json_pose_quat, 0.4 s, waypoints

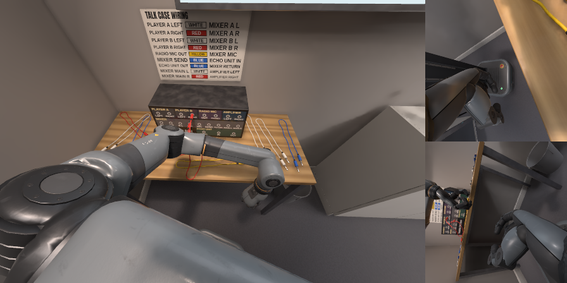R 81 -143 731, 21 96 19, 87 -10 -48, 12, tips 18 26 108, 26 66 109, 6 44 75, -13 40 67. L 361 -85 795, 19 -45 -87, 59 -66 47, 12, tips 17 -26 107, 26 -66 109, 6 -44 75, -13 -40 67. Base. Head 21 52. Camera 120 27 1440, 57 22 -79, 36 -93 0
{"right": {"position": [0.081, -0.143, 0.731], "rotation": [0.619, -0.581, -0.261, -0.460], "gripper": 0.012, "thumb": [0.018, 0.026, 0.108], "index": [0.026, 0.066, 0.109], "middle": [0.006, 0.044, 0.075], "ring": [-0.013, 0.040, 0.067]}, "left": {"position": [0.361, -0.085, 0.795], "rotation": [0.253, 0.910, 0.329, 0.013], "gripper": 0.012, "thumb": [0.017, -0.026, 0.107], "index": [0.026, -0.066, 0.109], "middle": [0.006, -0.044, 0.075], "ring": [-0.013, -0.040, 0.067]}, "base": [0.000, 0.000, 0.000], "head": [0.368, 0.909]}

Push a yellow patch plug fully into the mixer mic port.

{"right": {"position": [0.081, -0.142, 0.731], "gripper": 0.013, "thumb": [0.017, 0.026, 0.108], "index": [0.025, 0.067, 0.109]}, "left": {"position": [0.433, -0.021, 0.814], "rotation": [0.231, 0.963, 0.095, 0.102], "gripper": 0.013, "middle": [0.006, -0.043, 0.075]}, "base": [0.000, 0.000, -0.001], "head": [0.365, 0.909]}
